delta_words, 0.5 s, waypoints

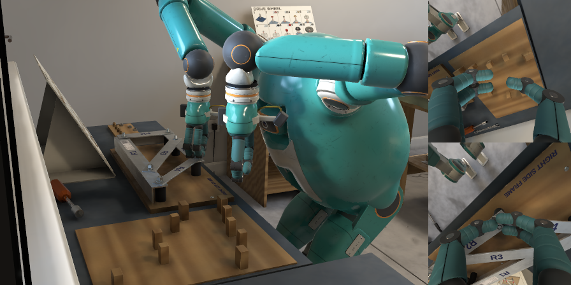R -36 446 1295, 0 100 0, -29 0 -96, 1, tips 0 -12 129, 12 3 128, -12 11 131. L 51 366 947, -1 100 1, -15 1 -99, 19, tips 0 19 129, 12 -18 131, -12 -17 130. Base. Camera 504, 0 30 95, 100 -1 0

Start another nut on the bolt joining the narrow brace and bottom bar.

R left 4 near 4 cw 59 close 1t500504498i500500500m500494497 L down 1 tipaway 0 close 1t500500500i500500500m500499500 B500500500
